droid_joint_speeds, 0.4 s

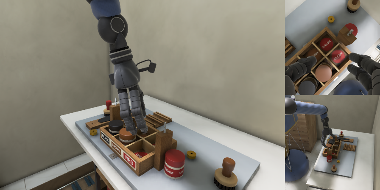R joints 122 32 -126 120 -72 1 -54, 710 -214 155, 21 -19 -96, -69 -73 0, 76, tips 0 -50 177, 15 48 178, -15 48 178. Torso joints 535. Base. Camera 445 -565 376, 58 75 -31, 80 -60 3

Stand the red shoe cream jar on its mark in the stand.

[0.06, 0.24, -0.12, -0.18, -0.06, 0.04, -0.14, 0.50, 0.000, 0.000, 0.000, 0.000, 0.000, 0.000, 0.000, 0.000, 0.000, 0.002, 0.000, 0.000, 0.000]
